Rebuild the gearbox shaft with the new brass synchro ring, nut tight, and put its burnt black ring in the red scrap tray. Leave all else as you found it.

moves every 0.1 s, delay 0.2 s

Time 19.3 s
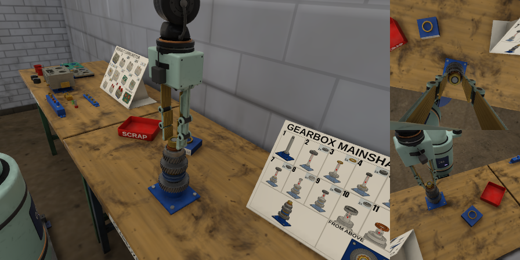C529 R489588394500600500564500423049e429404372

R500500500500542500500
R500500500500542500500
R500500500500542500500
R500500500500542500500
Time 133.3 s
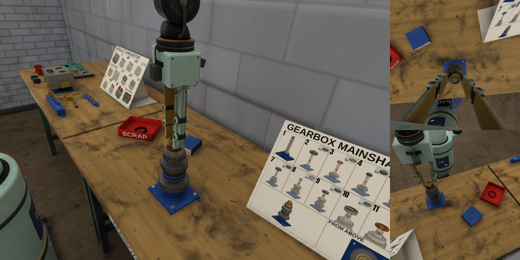C529 R489587394500600500552500414048e428404372

R500500500500458500500
R500500500500459500500
R500500500500459499500
R500500500500458499500
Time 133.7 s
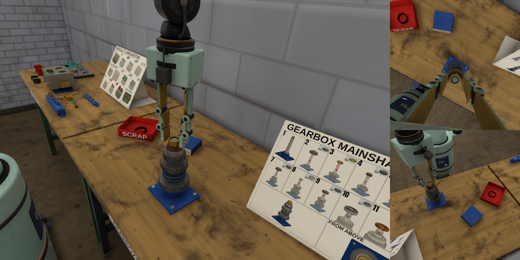C529 R489587394500600500592500461048e428404372

R500500500500458500500
R500500500500458500500
R500500500500458500500
R500500500500459500500
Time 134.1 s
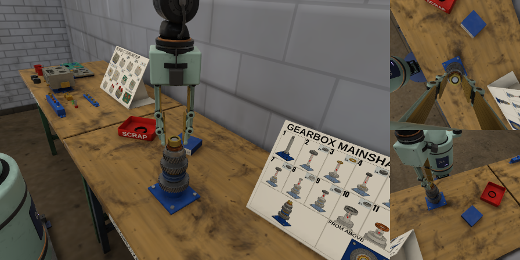C529 R489587394500600500598500521048e428404372

R501500500499459500500
R500500500500458500500
R499500500500458500500
R500500499500458500500
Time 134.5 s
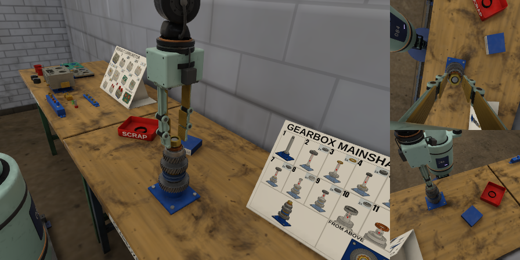C529 R489587394500600500567500574048e428404372

R500500500500468500500
R500500500500484500500
hold
hold
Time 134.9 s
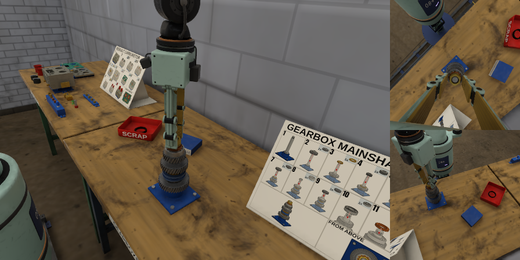C529 R489587394500600500516500599048e428404372

R500500500500501500460
R500500500500500500460
R500500500500500500460
R500500500500500500465
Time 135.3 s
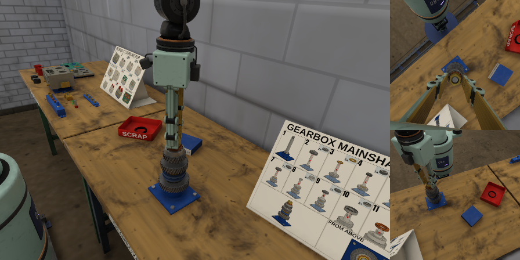C529 R489587394500600500513500599047e428404372

hold
hold
R500500500500503500500
R500500500500517500500
R500500500500533500500
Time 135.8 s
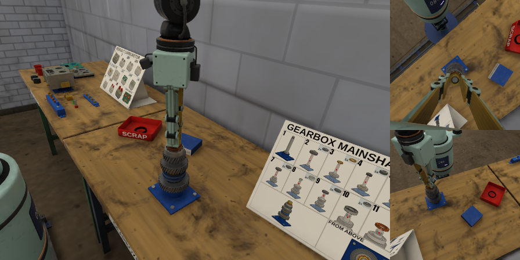C529 R489587394500600500513500599033e428404372

R500500500500541500500
R500500500500542500500
R500500500500542500500
R500500500500542500500
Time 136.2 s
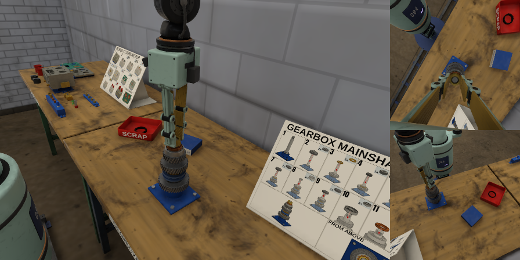C529 R489587394500600500550500586033e428404372

R500500500500542500500
R500500500500542500500
R500500500500542500500
R500500500500542500500
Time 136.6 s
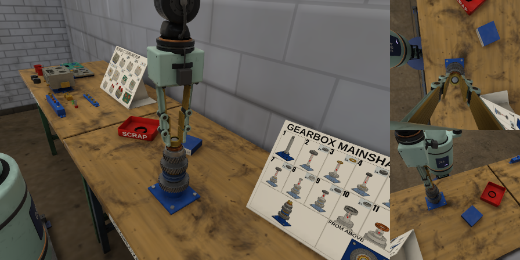C529 R489587394500600500591500541033e428404372

R500500500500541500500
R500500500500542500500
R500500500500542500500
R500500500500542500500
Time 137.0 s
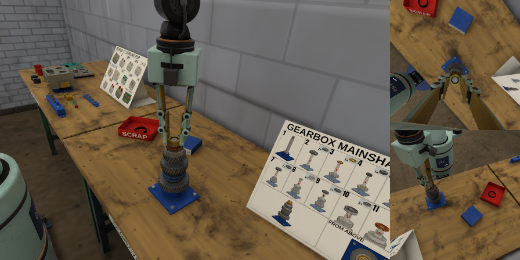C529 R489587394500600500598500480033e428404372

R500500500500542500500
R500500500500541500500
R500500500500541500500
R500500500500542500500
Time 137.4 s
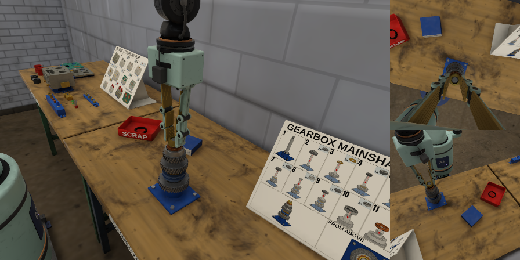C529 R489587394500600500568500427033e428404372

R500500500500542500500
R500500500500542500500
R500500500500542500500
R500500500500542500500
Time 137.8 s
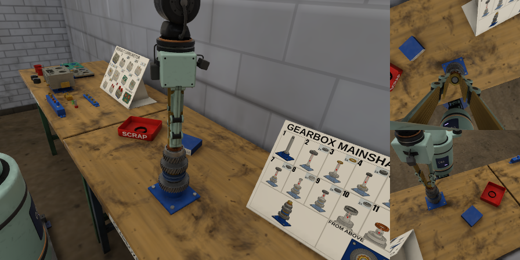C529 R489587394500600500514500401033e428404372

R500500500500542500500
R500500500500542500500
R500500500500542500500
R500500500500542500500
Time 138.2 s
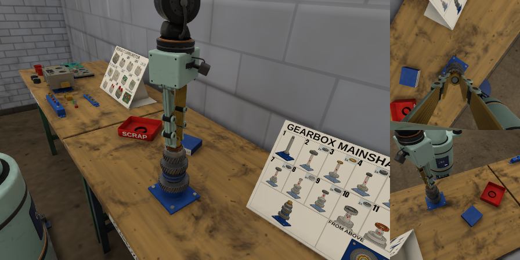C529 R489587394500600500453500412033e428404372

R500500500500542500500
R500500500500542500500
R500500500500542500500
R500500500500541500500
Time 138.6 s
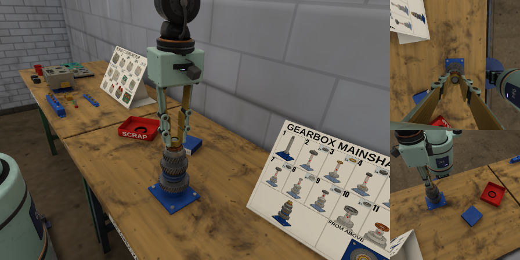C529 R489587394500600500411500455033e428404372

R500500500500542500500
R500500500500542500500
R500500500500542500500
R500500500500536500500
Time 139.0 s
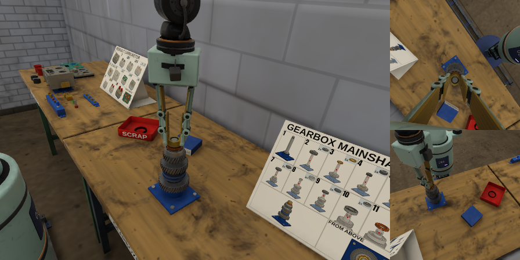C529 R489588394500600500401500515033e428404372

R500500500500521500500
R500500500500507500500
hold
hold
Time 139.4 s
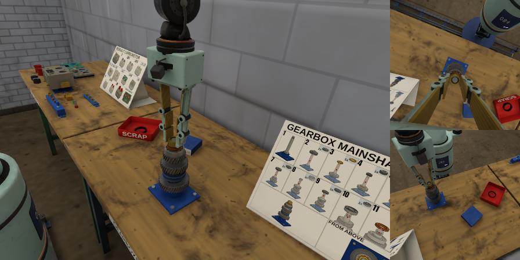C529 R489588394500600500420500560033e428404372

R500500500500500500516
hold
hold
hold
hold
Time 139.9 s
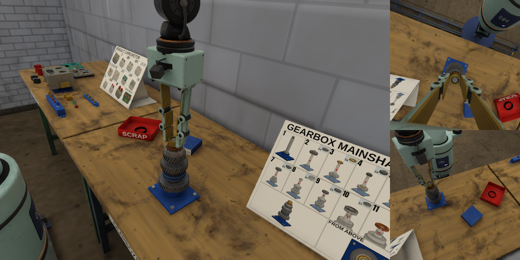C529 R489588394500600500421500561041e428404372

hold
R500500500500495500500
R500500500500479500500
R500500500500465500500
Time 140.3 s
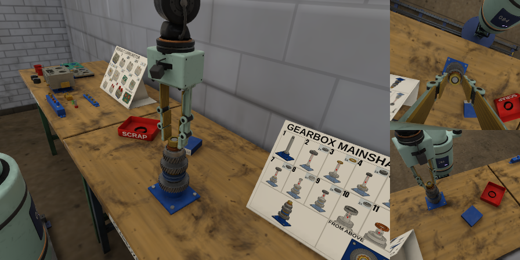C529 R489588394500600500420500560049e428404372

R500500500500459500500
R500500500500458500500
R500500500500458500500
R500500500500458500500
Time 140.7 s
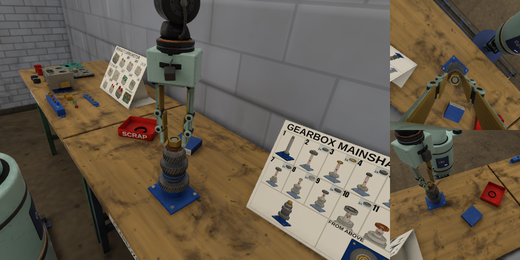C529 R489588394500600500401500515049e428404372

R500500500500458500500
R500500500500458500500
R500500500500459500500
R500500500500459500500
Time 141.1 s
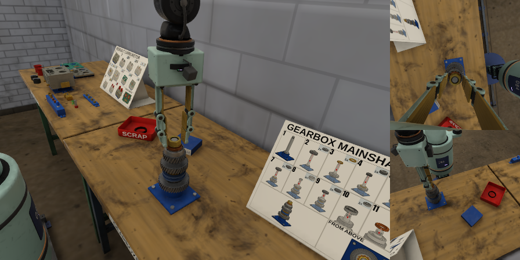C529 R489588394500600500411500454049e428404372

R500500500500458500500
R500500500500458500500
R500500500500458500500
R500500500500458500500
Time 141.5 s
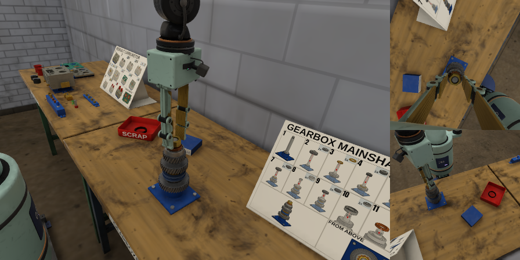C529 R489588394500600500454500411049e428404372

R500500500500458500500
R500500500500459500500
R500500500500459500500
R500500500500458500500
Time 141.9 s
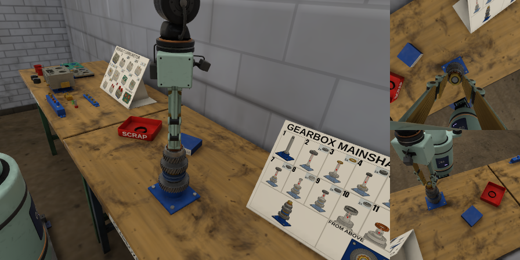C529 R489588394500600500514500401049e428404372

R500500500500458500500
R500500500500458500500
R500500500500458499500
R500500500500458499500
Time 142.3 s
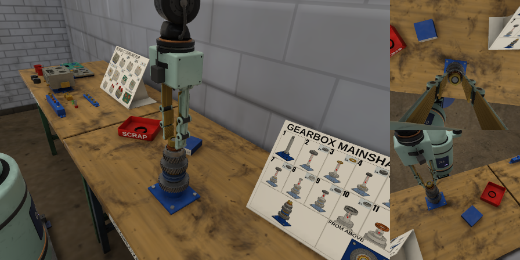C529 R489587394500600500569500428049e428404372

R500500500500458500500
R500500500499459500500
R500500500500459500500
R500499500500458500500
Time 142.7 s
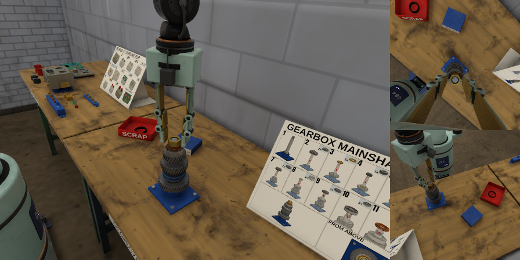C529 R489588394500600500598500481049e428404372

R501500500500458500500
R500500500500458500500
R499500500500458500500
R500500500500459500500
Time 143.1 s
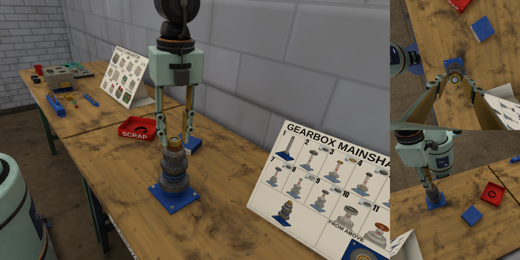C529 R489587394500600500591500542049e428404372

R500500500500458500500
R500500500500458500500
R500500500500458500500
R500500500500467500500
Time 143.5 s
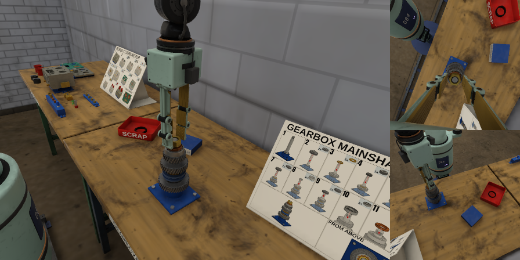C529 R489587394500600500549500587049e428404372

R500500500500483500500
hold
hold
hold
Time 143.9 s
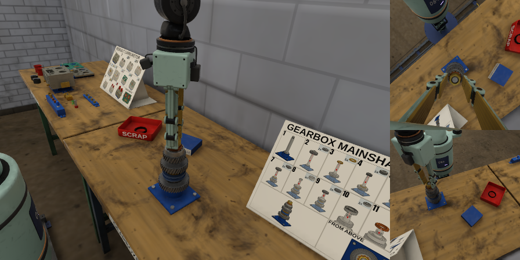C529 R489587394500600500513500599049e428404372

R500500500500500500460
R500500500500500500460
R500500500500500500460
R500500500500500500461
hold
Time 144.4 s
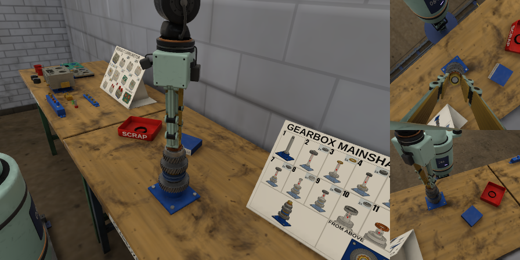C529 R489587394500600500513500599033e428404372

hold
R500500500500508500500
R500500500500524500500
R500500500500537500500
